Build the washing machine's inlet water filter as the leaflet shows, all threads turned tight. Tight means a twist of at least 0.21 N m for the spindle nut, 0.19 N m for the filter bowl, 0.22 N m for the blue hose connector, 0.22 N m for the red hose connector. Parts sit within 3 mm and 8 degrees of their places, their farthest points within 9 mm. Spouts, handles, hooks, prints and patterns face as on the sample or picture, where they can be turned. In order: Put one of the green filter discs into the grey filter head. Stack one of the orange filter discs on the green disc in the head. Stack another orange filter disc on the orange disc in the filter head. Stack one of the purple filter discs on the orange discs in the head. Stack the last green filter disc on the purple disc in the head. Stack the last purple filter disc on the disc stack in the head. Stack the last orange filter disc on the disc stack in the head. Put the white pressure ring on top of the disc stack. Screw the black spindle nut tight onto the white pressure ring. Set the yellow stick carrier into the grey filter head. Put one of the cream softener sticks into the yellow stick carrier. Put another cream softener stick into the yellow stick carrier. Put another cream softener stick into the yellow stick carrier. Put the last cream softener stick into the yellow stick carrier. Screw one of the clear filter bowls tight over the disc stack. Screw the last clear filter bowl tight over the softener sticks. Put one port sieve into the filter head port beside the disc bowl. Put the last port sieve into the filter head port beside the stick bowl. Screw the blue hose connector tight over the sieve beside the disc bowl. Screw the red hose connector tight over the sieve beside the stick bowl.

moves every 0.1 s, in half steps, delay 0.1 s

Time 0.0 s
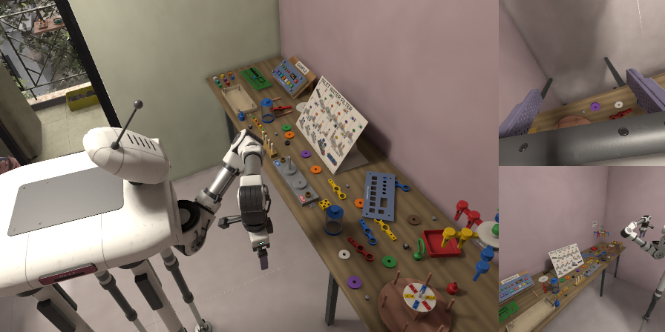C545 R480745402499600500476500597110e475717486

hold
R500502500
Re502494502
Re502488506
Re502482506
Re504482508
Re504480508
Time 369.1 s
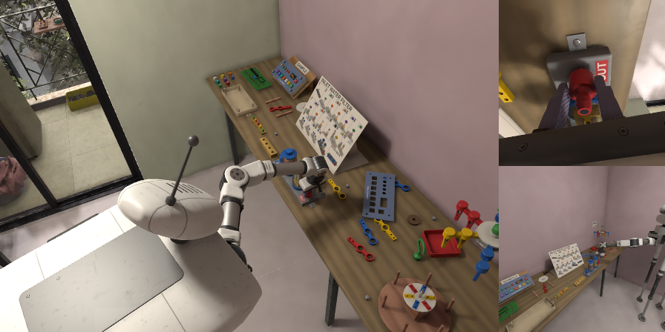C545 R531825521487596525410500456033e461742469

R500498500500518500500
hold
R500500500500502500500
hold
hold
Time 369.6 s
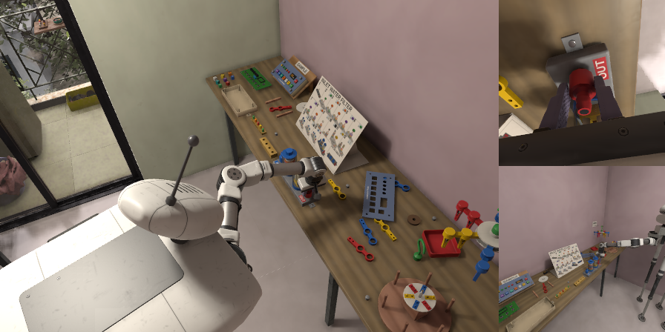C545 R531825521490596526406500466032e459742469

R500500500500514500500
R500500500500530500500
R500500502500536500500
R500500502500534500500
R500500500500522500500
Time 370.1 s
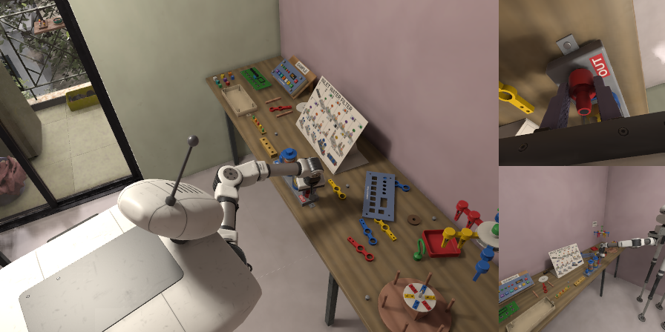C545 R531825521496596527401500486031e456741469

hold
hold
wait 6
R500500498500504500500
hold
hold
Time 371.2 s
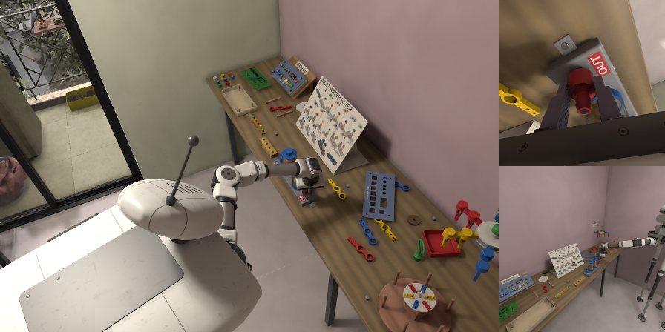C545 R531825522498596528400500492031e454741469

R500500498500504500500
hold
hold
R500500498500506502500
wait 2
R500500498500504500500
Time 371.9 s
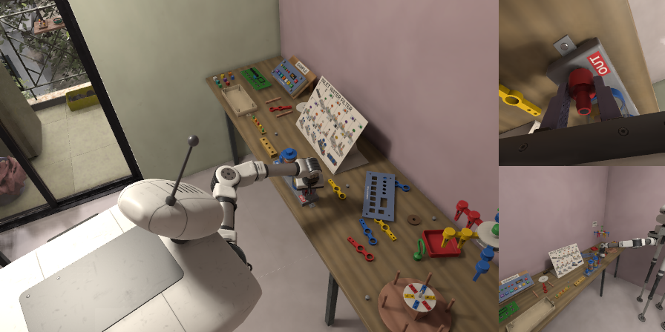C545 R531825522499596528400500494031e454741469

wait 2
R500500498498504500500
hold
R500500498500504500500
R500500498500506500500
hold
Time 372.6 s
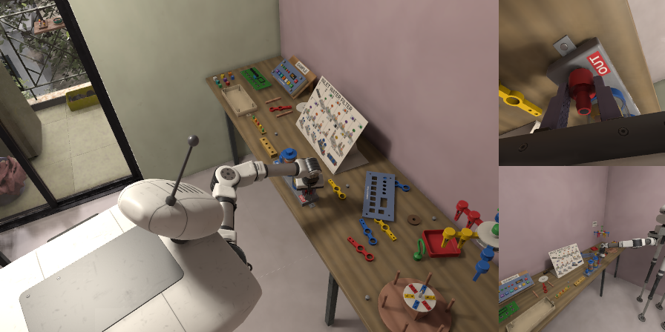C545 R531825521499596528400500496031e454741469

hold
hold
R500500498500504500500
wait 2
R500500498498504500500
hold
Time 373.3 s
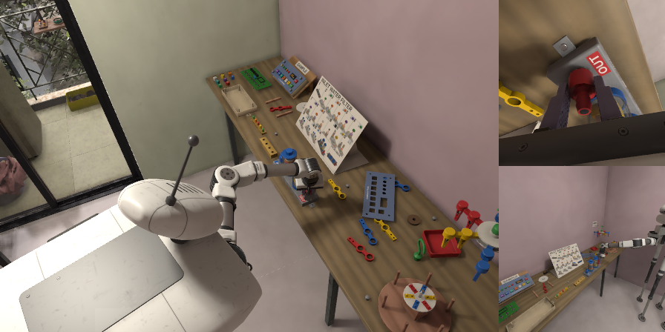C545 R531825521500596528400500497031e453741469

R500500498500504500500
hold
R500500498500504500500
hold
R500500498498506500500
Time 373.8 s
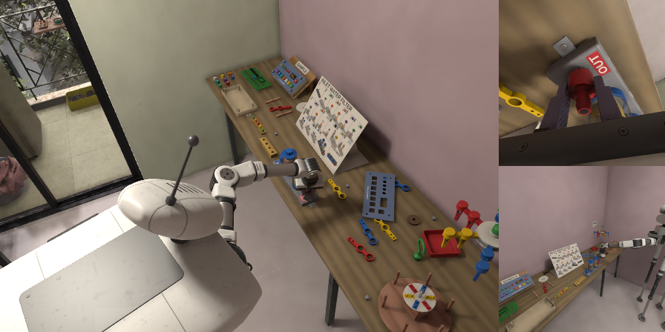C545 R531825521500596528400500499031e453741469

hold
hold
R500500498500504500500
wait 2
R500500500500504502500
hold
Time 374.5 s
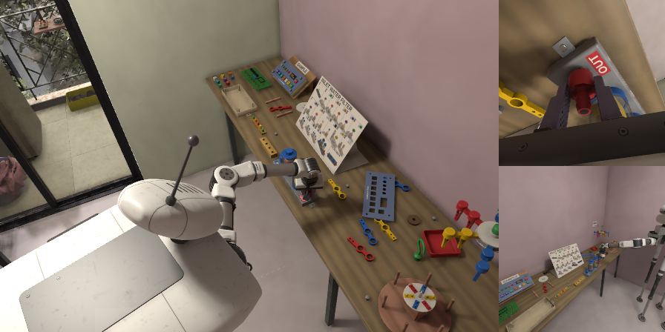C545 R531825521501596528400500501032e453741469

R500500500500504500500
R500500500500504500500
hold
R500500500500506500500
hold
hold
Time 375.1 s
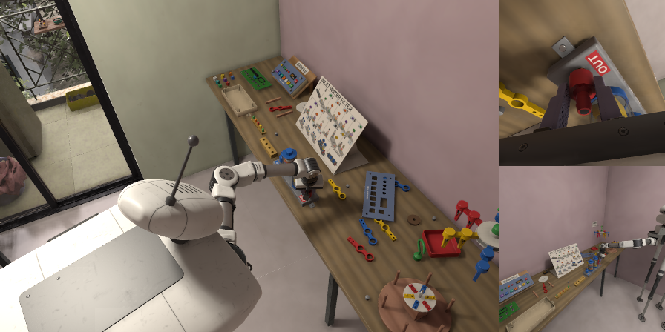C545 R531825521501596528400500503032e452741469

hold
R500500498500504500500
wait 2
R500500500500504500500
hold
R500500500500506500500
hold
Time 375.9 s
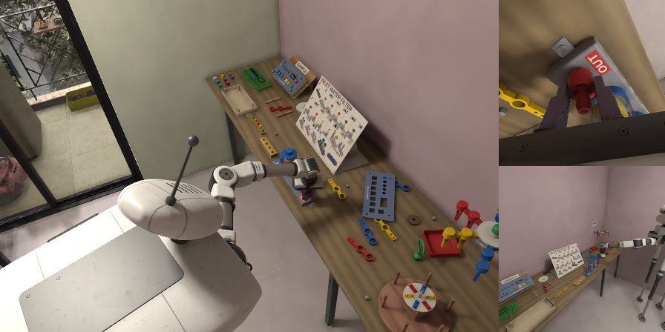C545 R531825521502596528400500504032e452741469

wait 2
R500500498500504500500
hold
R500500498498504502500
hold
R500500498500504500500
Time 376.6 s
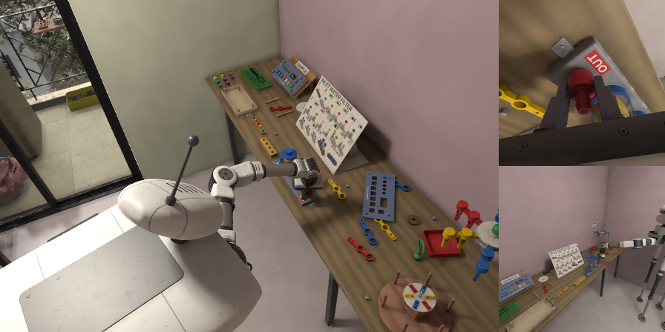C545 R531825521502596528400500506032e452741469

hold
R500500498500506500500
hold
hold
hold
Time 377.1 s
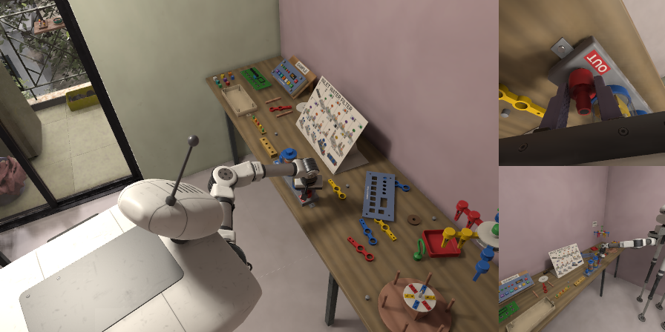C545 R531825521503596528400500508032e451741469

hold
R500500500500504500500
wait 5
R500500498500504500500
hold
hold
hold
R500500500498504502500
hold
